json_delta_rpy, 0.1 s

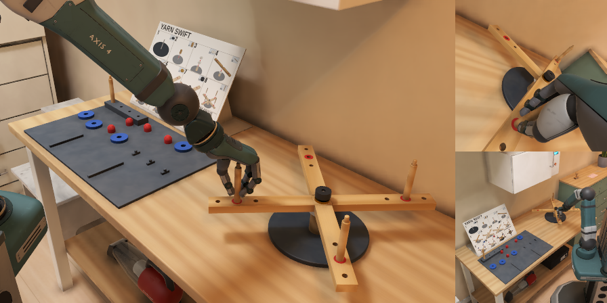R 223 -475 121, 4 1 -100, 24 -97 0, 6, tips 15 35 124, 24 57 126, 7 57 125. Base. Camera -559 -531 655, 87 9 -49, 11 -99 1

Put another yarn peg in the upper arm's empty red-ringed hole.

{"arm": {"position": {"x": -11.8, "y": -3.1, "z": -0.6}, "rotation": {"roll": 0.4, "pitch": 0.0, "yaw": -1.5}, "grip": 0.00}}
